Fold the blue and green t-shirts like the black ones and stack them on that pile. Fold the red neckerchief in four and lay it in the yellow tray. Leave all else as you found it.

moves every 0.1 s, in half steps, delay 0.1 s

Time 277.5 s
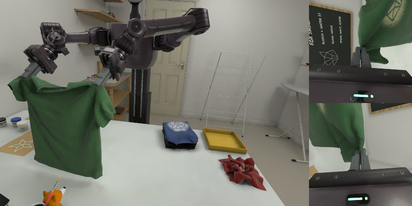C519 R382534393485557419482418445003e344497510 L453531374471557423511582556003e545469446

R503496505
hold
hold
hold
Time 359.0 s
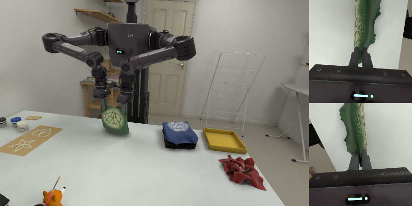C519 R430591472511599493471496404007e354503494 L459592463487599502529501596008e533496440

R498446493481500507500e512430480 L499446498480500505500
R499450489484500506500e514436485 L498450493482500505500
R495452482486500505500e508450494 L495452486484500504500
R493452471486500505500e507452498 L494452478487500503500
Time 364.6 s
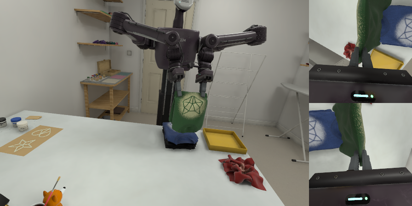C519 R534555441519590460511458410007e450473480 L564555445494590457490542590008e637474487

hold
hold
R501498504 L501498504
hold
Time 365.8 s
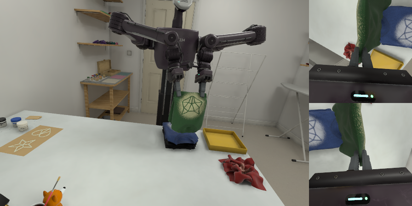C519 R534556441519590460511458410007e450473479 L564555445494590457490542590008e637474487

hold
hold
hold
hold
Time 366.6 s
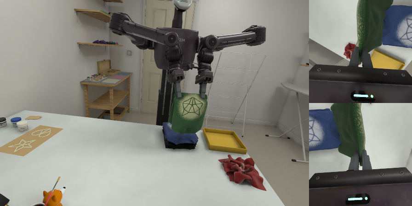C519 R534557439519590460511458410007e451474479 L564557443494590457490542590008e637475487

R504522485 L504522485
R503524490 L503524488
R500524494 L502526494
R499526498498500499500 L501526498
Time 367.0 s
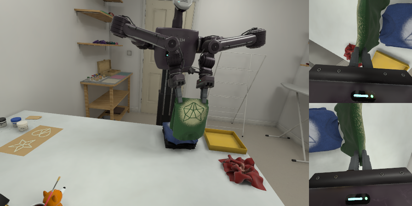C519 R535563435518590460511458410007e453478477 L565563438494590457490542590008e637479486

R498528508 L498528506496500501500
R497530518496500499500 L498530516
R496530528494500498500 L496530528496498499500
R494528536494500500500e498512499 L495528534494498498500e493512494
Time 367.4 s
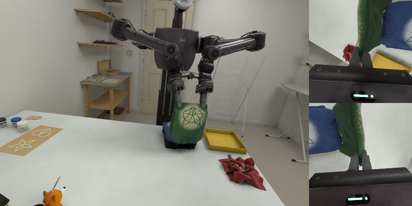C519 R535570437519589458510456411007e453482477 L565570440494589456490544589008e637482485

R494528536494500500500e500510500 L494528536494500500500e495510495
R494526536494498498500 L494526536494500500500
R496524536494498498500 L494524538494500498500
R494522536494500500500 L494522538494500498500
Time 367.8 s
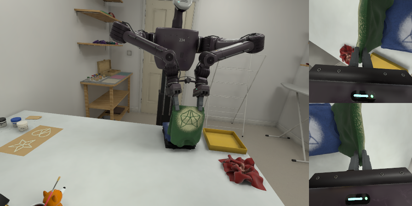C519 R534576443519587455510453412007e452484477 L564576447495588452490547588008e636484484

R494522538494500500500 L496522538494500500500
R496522536494500500500 L496522536494500500500
R496522536 L497522534494500498500
R497522534496500499500 L495522534494498498500
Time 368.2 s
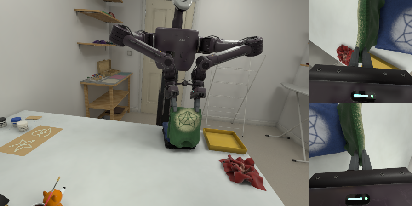C519 R533581451519585451510449415007e452488477 L564581454495585448490551585008e635488483

R496522530494500498500e506510500 L494520531
R494520529494498500500e505510497 L494520529496500501500
R495518528494498500500e502516501 L496520528494500500500
R497518526e504516501 L497518526
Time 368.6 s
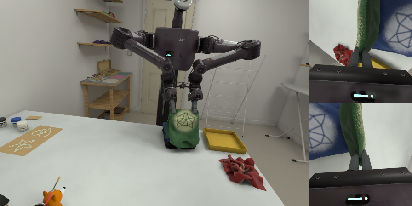C519 R532587458520583448510446417007e453492476 L563587462495583445490554583008e630494480

R498516524496500499500 L497516526496500499500
R498514522 L496514522496500499500
R497514520496500501500 L497514520496500499500
R498512516 L498510516
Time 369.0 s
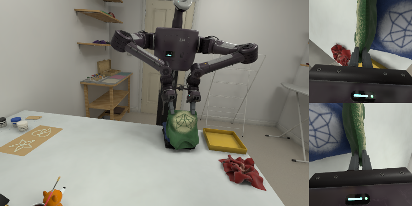C519 R532590463520582446510444418007e454496476 L562591466496582443491557582008e627499479

R499506510498500499500 L499506512
hold
hold
hold
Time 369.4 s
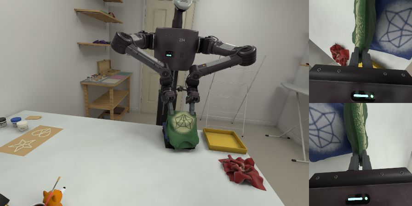C519 R532592464520581445510443419007e454497476 L562592468496582442491557581008e627500479

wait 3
R497498503
hold
R499498502
hold
hold
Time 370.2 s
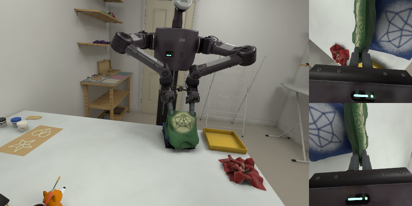C519 R531592464520581445509443419007e454496476 L562592468496582442491557581008e627500479

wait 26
R499500510498500499500 L497500510498500499500
R497502518496500499500 L497502518496500499500e488514492
R498504524496500501500 L498504524496500499500e483522495
R498504524496500501500 L498506524494498500500
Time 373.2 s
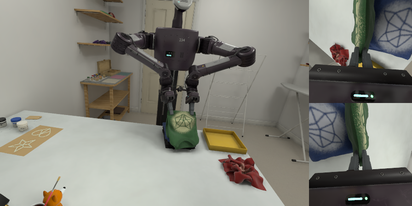C519 R531592467520580444509442419007e455498476 L562592470496581441491558581008e625503478

R498508524494500498500 L495508526494498500500
R497510526494500498500 L495510528494500498500e499570518
R496514528494500500500 L495512528494500498500e523588544
R496516528494498500500 L496516528494500500500e530578556
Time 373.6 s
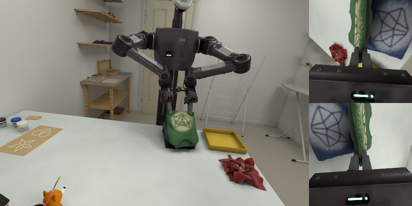C519 R530595472521578441509439422007e457501476 L561595476496579438491561579008e625519484

R497520526494498500500 L498520529492500500500e516548533
R498524524494500500500 L497522526e495520509
R498528524494500498500 L496526524494500498500e482504491
R496528522494500498500 L494528523494500498500e473498484
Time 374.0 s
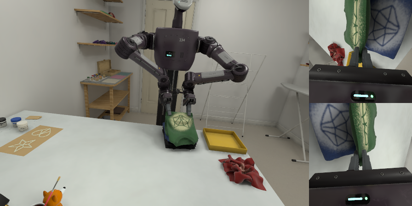C519 R530599477521576438509436424007e460503475 L561599480497576436491564576008e627526489

R497526520494500500500 L496526524494500500500e471500484
R498526524494500500500 L496524522494500500500e472506488
R498524522494500498500 L497522520494500498500
R497522518496500499500 L498522522496500499500
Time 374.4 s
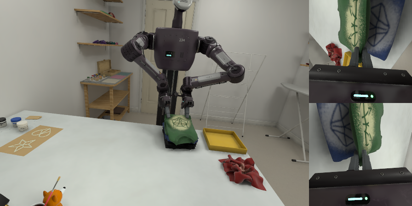C519 R529606482521573435509433427007e469506474 L560606485497573432491568573008e622528487

R497520518496500501500 L499520520496500501500
R498518516496500501500 L496516515496500501500
R496516514496500499500 L496516514496500499500
R499512512496500499500e533510501 L499512512496500499500
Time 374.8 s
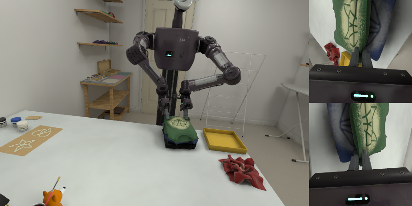C519 R529610485521571433508430429007e476510474 L559610489497571430491570571008e617531487

R500506508e522510502 L500506508
R501500504e507502498
Re501498496
hold
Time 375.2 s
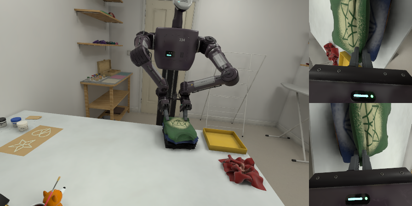C519 R529612486522570432508429430007e480511475 L559612490498570429492571570008e616532487

hold
R499498504500500500521 L499498504500500500521
R498496506 L498496506
R498494506 L498494506
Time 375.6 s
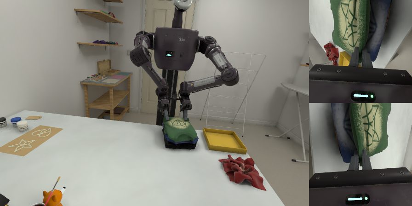C519 R529612487522570432508429430007e480511475 L559612490498570429492571570008e616532487

R498494506 L499494504
R499496504 L499496504
hold
hold
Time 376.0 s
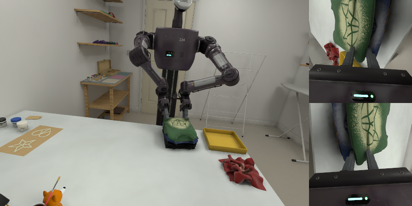C519 R529611487522570432508429430028e479512475 L559611490498570429492571570029e617533488

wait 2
R498498514 L498498514
R497498526 L496498528
R497496534502500501500 L496498536502500501500
R496496538504500501500 L496496536504500501500
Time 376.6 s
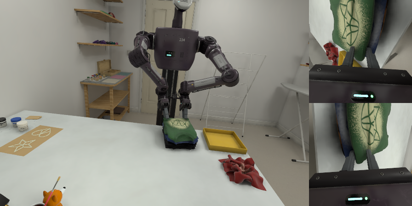C519 R528611490522570432508430430028e478514476 L559611493498570429492571570029e618535490

R494494536 L495492534
R496492530504500501500 L494492529504500499500
R496490522508500500500 L496490524508500500500
R497486518512500501500 L497484518512500501500
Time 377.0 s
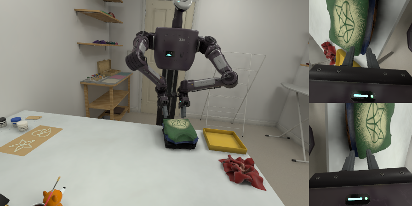C519 R527610497521572434509432428028e473519478 L558610501498573431492568573029e620538495

R498478514514500502500 L498478514514500502500
R500472515515500500500 L499472512514500502500
R501470513513500499500 L499470512514500502500
R499468510512500501500 L499468510512500501500
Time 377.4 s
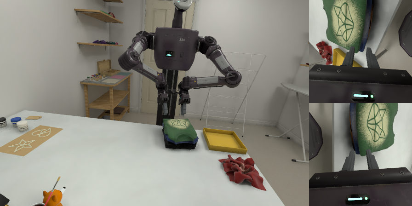C519 R527605500521580443509441420028e459519481 L558605504497580440491559580029e630537500

R500470508512500501500 L498470508510500503500
R498476506508500500500 L499476504508500502500
R498486501 L498486501
R500494500
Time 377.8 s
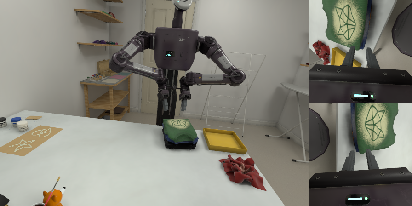C519 R527599502520584449509447416028e446525489 L558599505496584446490553584029e636537506

hold
hold
R502498484502500501500 L502498484502500501500
R505498468504500501500 L503496466504500501500
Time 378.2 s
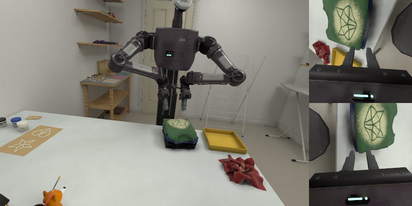C519 R527599501520584449509447416028e446524489 L557599505496584446490553584029e636537506

R507498458504500501500 L504496455504500499500
R509496453504500501500 L505496452504500499500e524490513
R506494448506500500500 L507496446506500502500e523490515
R505494443506500500500 L508494442506502502500e518498526
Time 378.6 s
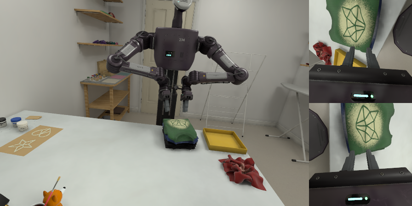C519 R529598492519586452510450414028e441527494 L558598495496586449490550586029e640534508

R505492437508500502500 L509490436508502500500e510518538
R504488433510500501500 L515488429512500501500e499524527
R503484428512500501500 L523484423514498502500e494502490
R500482423514500502500 L526480420514498502500e501468457
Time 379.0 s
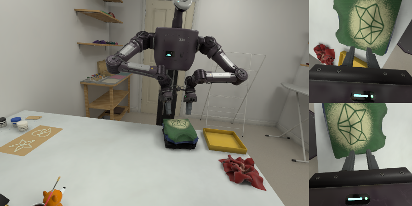C519 R530597476519589459510457410028e441526494 L562597478494590457490542590029e642535513

R498480423514500502500 L524480421514500502500e505448443
R496482424514502502497 L515482429514498502500e501448444
R489486433515510498497 L503486445513488506500e490462454
R483490439514518495500 L493492457510476509500e482474460
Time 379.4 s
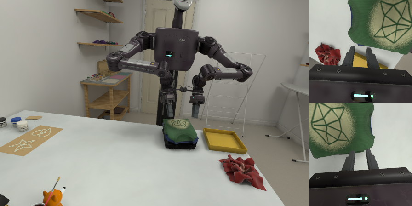C519 R529593460517593468511466407028e443523489 L566593463493594466489533594029e643527504

R478494444512526495500 L485494463508470508500e478478459
R477494446512532495500 L483494462506466510500e476472458
R477494446512532495500 L483496464506466510500e478470461
R474496449512532495500e508484488 L482496468508466510500e475472462
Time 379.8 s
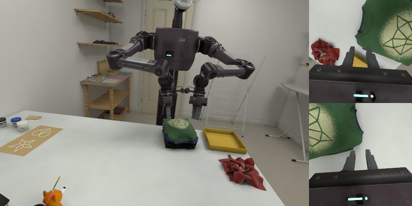C519 R525592447516596475491476403025e444520487 L564592453493595471466525591029e639521495

R471496455512532495500e504476486 L477496471508466510500e472476465
R470496459512532495500e505482489 L476496475506468510500e471480469
R469496462510532494500e504490493 L472496482506468510500e471482471
R468496466510530494500e502486492 L469496485506468510500e468484473
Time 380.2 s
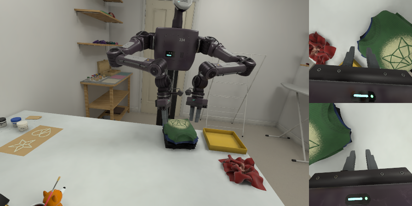C519 R519591436514597481467486407025e445516485 L559592446493596475442517580029e633515487

R466496472510528494500e500478492 L466496489506470510500e468484473
R467496476510526494500e499484496 L466496495504474507500e468484475
R465498482509524496500 L465496499504474507500e467490478
R466498487509524496500 L462498502504476507500e466494480
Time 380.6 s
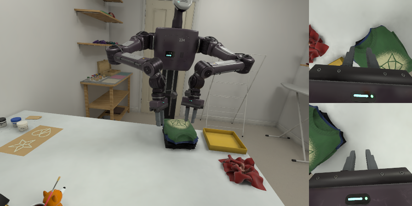C519 R512591429514598486447495415025e445513484 L552591443492597477424509565029e626512481

R468498489507522496500e497490497 L461498506504478507500e465494482
R471498492507520496500e495480496 L463496506504480507500e467496485
R472498495505518497500 L466498509505482505500e470502488
R476498498505514497500 L468500510503484505500e472498488
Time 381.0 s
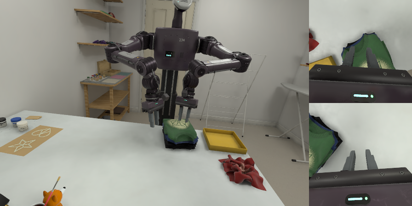C519 R505591426515598490433503426025e443511484 L543591444491597479414503551029e620510478

R485498500 L481498507e479496492
R498498501500502500500 L495498503e492500498
Le498500499
hold
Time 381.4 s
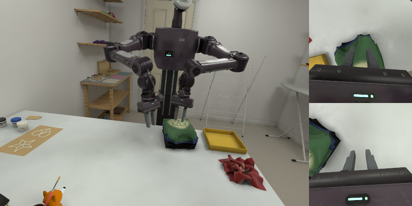C519 R501591425516598491428505430025e441510485 L539591445490597480410500544029e616510476

hold
hold
hold
B502499503
